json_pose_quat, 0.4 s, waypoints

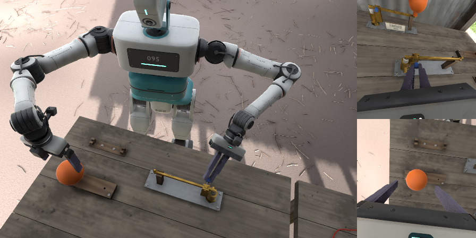R 546 -267 180, 0 0 -100, 20 98 0, 128. L 498 270 99, 63 -37 -68, -17 -92 34, 14. Base. Camera 862 163 972, -58 -4 -81, -12 99 4
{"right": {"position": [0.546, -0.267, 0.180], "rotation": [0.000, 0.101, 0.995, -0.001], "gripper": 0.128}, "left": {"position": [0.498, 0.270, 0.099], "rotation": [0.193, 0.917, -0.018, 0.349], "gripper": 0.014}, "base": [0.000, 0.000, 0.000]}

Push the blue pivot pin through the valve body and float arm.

{"left": {"position": [0.512, 0.266, 0.099], "gripper": 0.000}}
